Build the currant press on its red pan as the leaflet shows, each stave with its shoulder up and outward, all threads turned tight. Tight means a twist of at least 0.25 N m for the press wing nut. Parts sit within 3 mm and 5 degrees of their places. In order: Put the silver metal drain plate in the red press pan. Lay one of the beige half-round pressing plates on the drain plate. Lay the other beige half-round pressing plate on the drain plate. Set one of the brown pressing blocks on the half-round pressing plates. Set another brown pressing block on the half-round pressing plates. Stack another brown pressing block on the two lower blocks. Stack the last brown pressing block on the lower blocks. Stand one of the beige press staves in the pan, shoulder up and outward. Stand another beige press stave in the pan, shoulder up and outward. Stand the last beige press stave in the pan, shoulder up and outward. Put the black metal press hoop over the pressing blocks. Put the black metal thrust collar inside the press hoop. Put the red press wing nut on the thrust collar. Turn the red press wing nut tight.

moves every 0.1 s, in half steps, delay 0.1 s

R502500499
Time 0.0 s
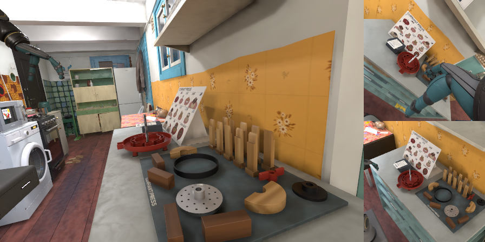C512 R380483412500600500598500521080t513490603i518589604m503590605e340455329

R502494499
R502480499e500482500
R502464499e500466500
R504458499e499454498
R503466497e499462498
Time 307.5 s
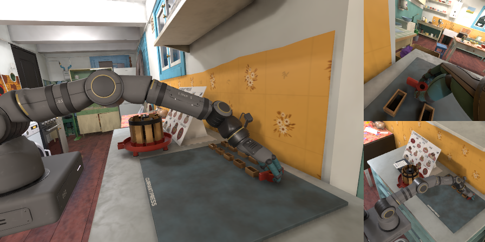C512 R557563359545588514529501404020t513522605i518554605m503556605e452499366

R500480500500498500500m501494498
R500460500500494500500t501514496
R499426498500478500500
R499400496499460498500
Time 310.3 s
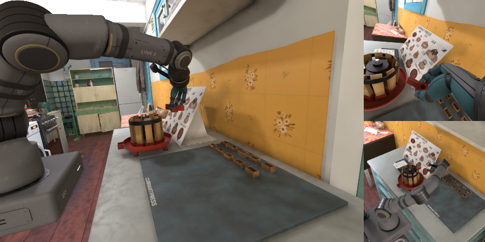C512 R490519417459589521546500589018t512524604i518554605m503556606e441477330

R403494586501430502500
R403494586501430502500
R403494586500430500500e525532599
R405496585500430500500
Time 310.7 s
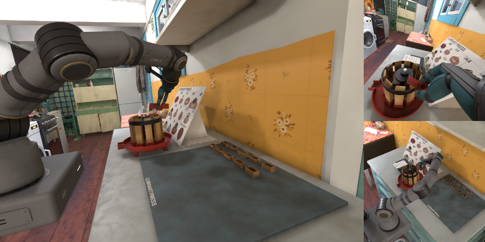C512 R471518433453588500501500600018t512524604i518554605m503556606e448482347

R416500575500432500500
R431510561501438502500
R456520537501452502500
R479528518503466501500
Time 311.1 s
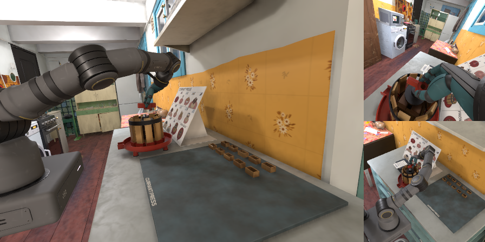C512 R459519444456588484466500594018t512524604i518554605m503556606e449486362

R495522504502482499500
hold
hold
hold
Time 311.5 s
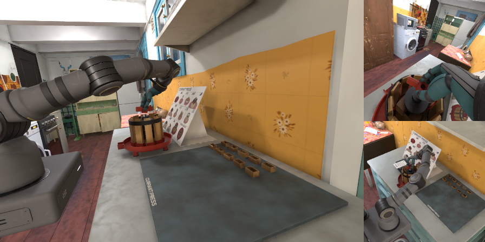C512 R456523446459588478452499588018t512524604i518554605m503556606e449490369

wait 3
R501496496
hold
hold
R499498498
hold
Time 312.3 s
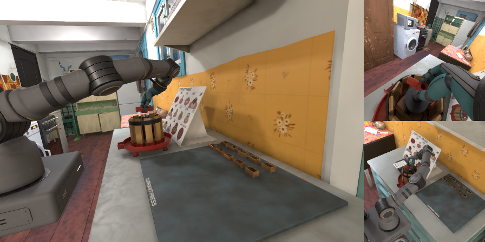C512 R456523446459588478452499588018t512524604i518554605m503556606e449490368

hold
R499500496504500492500
R498504494507500485500
R498510494509500484500
R499514496507500489500
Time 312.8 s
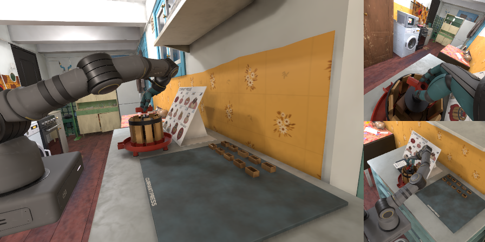C512 R456523446463591480452500588018t512524604i518554605m503556606e449489367

R499512498502500495500
hold
hold
hold
R501500497500522500500
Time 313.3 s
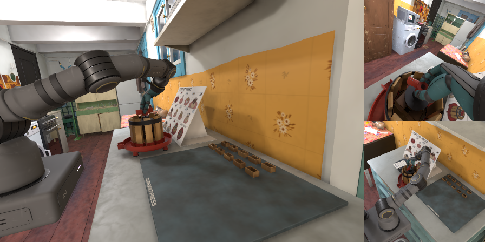C512 R456525446466592482452500588018t512524604i518553605m503556606e449488364

R501500497500544500500t504519493
R501500496500562500500
R501500496500566500500e487458422
R501500496501568502500
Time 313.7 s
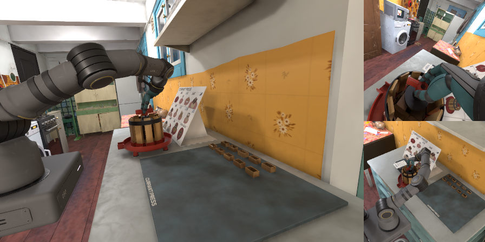C512 R456525446464592488470500595018t513524604i518553605m503556606e449484357

R501500496501568502500
R501500496500568500500
R501500496500564500500
R501496496500546500500
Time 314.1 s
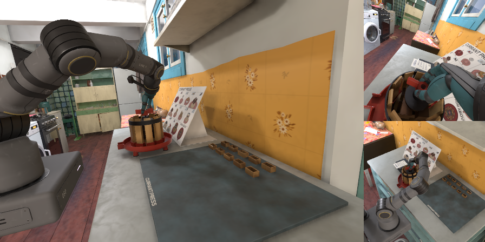C512 R456525446462592503508500600018t513524604i518553605m503556606e445476346

R501492496
hold
R501492497500502500500t502518494m501490496
hold
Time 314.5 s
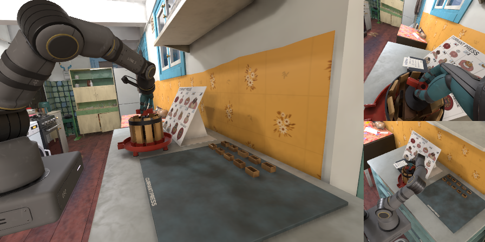C512 R456525446463592511528500596018t513524604i518553605m503557606e440469343

hold
R501494497t502514496i499491497m500492497
Rt501505499i500497499m500497499
Rt500499500i500501500m500501500
Rt500499500i500501500m500501500
Rt500498500i500502500m500502500
Rt500498500i500502500m500502500
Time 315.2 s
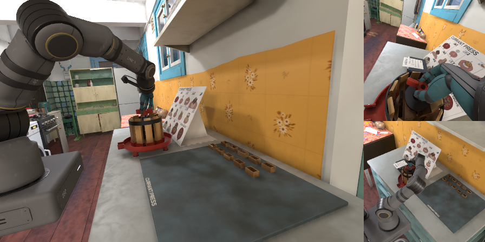C512 R456525446463592511528500596021t513523604i519555605m503558606e439469343

Rt500494500i500505500m500505499
Rt500489500i500511500m500509499
Rt500485500i499516500m500514499
Rt500482500i499518500m500516500
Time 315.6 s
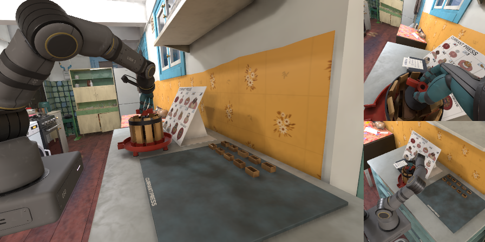C512 R456524446463592511528500596032t513517604i519561605m503563605e439469343

Rt500482500i499517500m500516500
hold
hold
hold
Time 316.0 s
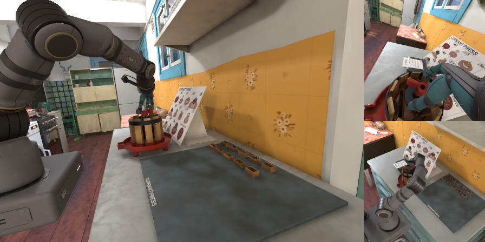C512 R456525446463592511528500596074t513496604i518583605m503583605e439469343

hold
R499498503498500494500
R496498506496500484500
R492498513492500473500
R492498518489500464500
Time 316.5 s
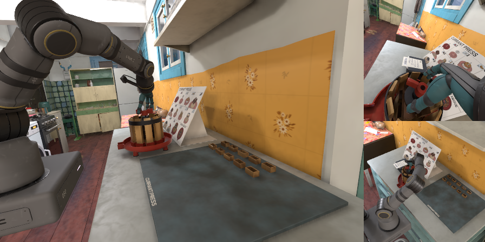C512 R456524447468594510528500596076t513495604i518583605m503584605e438468344

R489498521487500458500
R490498520486500456500
R492498518491500463500
R493498515492500473500
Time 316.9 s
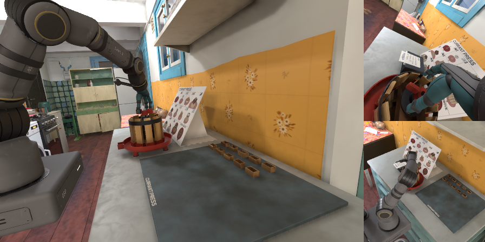C512 R455525450491600502528500596076t513495604i517583605m503584605e430460350

R490498525496502484500
R486498537497504492500
R492498550499506498500
R507500555500508500500
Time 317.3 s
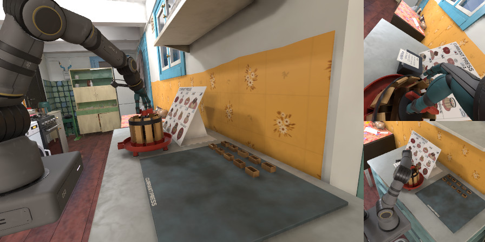C512 R453524455500600500529500596076t513495604i517583605m503584605e425456356

R527500550502508499500
R542500540502506499500t500502501
R555500523502506499500t500503501
R561500504500506500500
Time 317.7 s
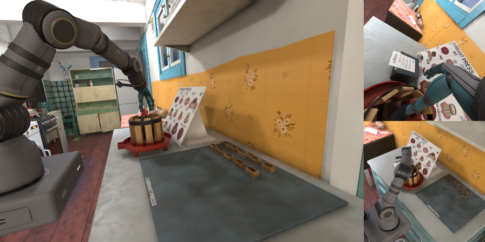C512 R457525463500600500533500594078t513492604i517583605m503584605e427459364

R560500483500508500500t499504501
R551500465500508500500t498503500
R537500450t497503500
R519500442502506499500
